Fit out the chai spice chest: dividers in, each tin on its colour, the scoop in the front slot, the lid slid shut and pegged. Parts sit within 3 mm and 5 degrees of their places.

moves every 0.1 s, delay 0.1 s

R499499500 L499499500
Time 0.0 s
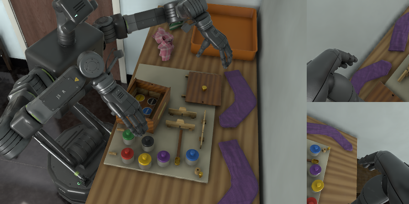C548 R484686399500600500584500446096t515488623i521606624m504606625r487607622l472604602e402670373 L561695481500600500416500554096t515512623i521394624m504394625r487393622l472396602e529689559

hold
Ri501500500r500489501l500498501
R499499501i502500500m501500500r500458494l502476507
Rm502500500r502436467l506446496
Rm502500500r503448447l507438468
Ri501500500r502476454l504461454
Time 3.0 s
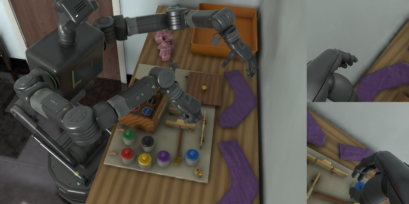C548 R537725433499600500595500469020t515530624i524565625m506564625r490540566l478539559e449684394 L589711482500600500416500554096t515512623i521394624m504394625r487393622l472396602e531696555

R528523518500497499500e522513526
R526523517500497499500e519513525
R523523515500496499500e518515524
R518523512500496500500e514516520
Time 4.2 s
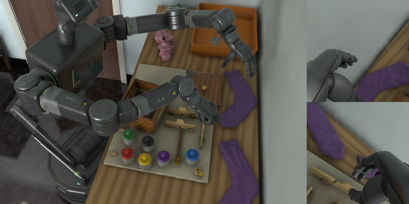C548 R556744444500600500598500479022t515528624i524565626m506565625r490541566l478539560e462695410 L589711482500600500416500554096t515512623i521394624m504394625r487393622l472396602e530696555

hold
R497497500 L498498499
R497497500 L497497499
hold
R498498499
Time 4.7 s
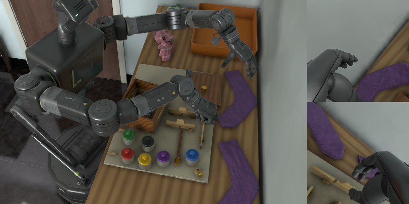C548 R555743444500600500598500479022t515528624i524565626m506565625r490541566l478539560e462695410 L589710482500600500416500554096t515512623i521394624m504394625r487393622l472396602e530696555

hold
hold
R499506501t500501500i500498500m500499500
R499513501t500505500i500494500m500495500
R499516501501500500500
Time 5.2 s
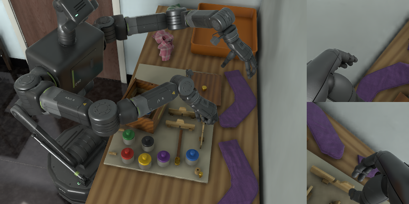C548 R555745444500600500598500479021t515528624i524564626m506565625r490541566l478539560e462696410 L589710482500600500416500554096t515512623i521394624m504394625r487393622l472396602e530696555

R498513500t500505500i500494500m500495500
R498507499t500504500i500494500m500495500
Rt500504500i500494500m500495500
Rt500504500i500493499m500495500
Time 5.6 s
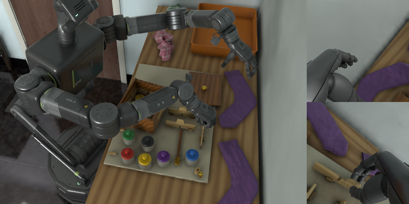C548 R555750444500600501598500478010t515534624i524558626m506559625r490541566l478539560e462699409 L589710482500600500416500554096t515512623i521394624m504394625r487393622l472396602e530696555

Rt500504500m500495500
Rt500504500i500498499m500495500
Rt500504499i499497499m500499499
Rt501511496i498493498m500496497r500500498l501500498
